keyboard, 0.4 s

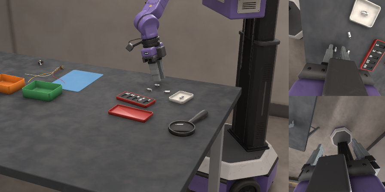R 53 319 1870, 0 100 0, -25 0 97, 94. L 54 587 1515, 23 97 -13, -48 0 -88, 26. Camera 628, 0 40 92, 100 0 0

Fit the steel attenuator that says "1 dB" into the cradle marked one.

L> f16 q2
